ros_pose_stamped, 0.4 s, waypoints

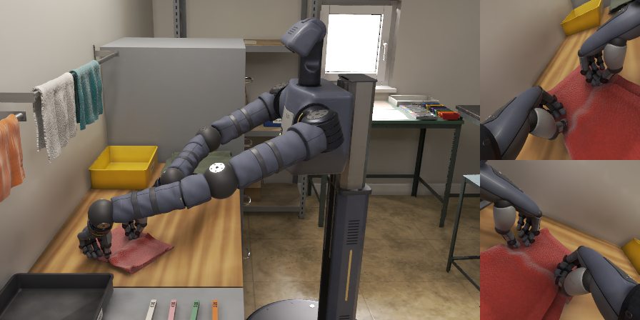R 617 125 21, 12 14 -98, 91 -41 5, 0, tips 16 47 121, 21 57 124, 4 58 124, -12 56 122, -28 57 109. L 695 216 20, -11 -14 -98, -56 83 -5, 8, tips 16 -36 123, 21 -59 125, 4 -60 125, -13 -57 122, -27 -58 110. Base. Camera 480 1458 731, -13 -93 -33, -99 14 1
right_pose: {position: {x: 0.6168, y: 0.1253, z: 0.0208}, orientation: {x: -0.836, y: -0.541, z: -0.088, w: 0.028}}
right_gripper: {position: 0.0000}
right_thumb: {thumb_x: 0.0164, thumb_y: 0.0470, thumb_z: 0.1207}
right_index: {index_x: 0.0206, index_y: 0.0570, index_z: 0.1245}
right_middle: {middle_x: 0.0036, middle_y: 0.0575, middle_z: 0.1242}
right_ring: {ring_x: -0.0124, ring_y: 0.0561, ring_z: 0.1222}
right_little: {little_x: -0.0277, little_y: 0.0567, little_z: 0.1095}
left_pose: {position: {x: 0.6947, y: 0.2162, z: 0.0200}, orientation: {x: 0.289, y: -0.953, z: 0.050, w: 0.073}}
left_gripper: {position: 0.0078}
left_thumb: {thumb_x: 0.0156, thumb_y: -0.0362, thumb_z: 0.1234}
left_index: {index_x: 0.0211, index_y: -0.0586, index_z: 0.1253}
left_middle: {middle_x: 0.0043, middle_y: -0.0595, middle_z: 0.1251}
left_ring: {ring_x: -0.0125, ring_y: -0.0572, ring_z: 0.1216}
left_little: {little_x: -0.0273, little_y: -0.0582, little_z: 0.1097}
base: {forward: 0.0000, left: 0.0000, turn_left: 0.000}

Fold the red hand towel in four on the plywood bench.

right_pose: {position: {x: 0.6171, y: 0.1254, z: 0.0172}, orientation: {x: -0.837, y: -0.540, z: -0.087, w: 0.029}}
right_thumb: {thumb_x: 0.0153, thumb_y: 0.0411, thumb_z: 0.1232}
right_index: {index_x: 0.0206, index_y: 0.0560, index_z: 0.1245}
right_middle: {middle_x: 0.0046, middle_y: 0.0567, middle_z: 0.1244}
right_ring: {ring_x: -0.0124, ring_y: 0.0532, ring_z: 0.1213}
right_little: {little_x: -0.0277, little_y: 0.0553, little_z: 0.1095}
left_pose: {position: {x: 0.6949, y: 0.2168, z: 0.0140}, orientation: {x: 0.290, y: -0.953, z: 0.048, w: 0.075}}
left_gripper: {position: 0.0000}
left_thumb: {thumb_x: 0.0169, thumb_y: -0.0509, thumb_z: 0.1190}
left_index: {index_x: 0.0208, index_y: -0.0490, index_z: 0.1218}
left_middle: {middle_x: 0.0041, middle_y: -0.0560, middle_z: 0.1233}
left_ring: {ring_x: -0.0124, ring_y: -0.0540, ring_z: 0.1213}
left_little: {little_x: -0.0271, little_y: -0.0565, little_z: 0.1096}
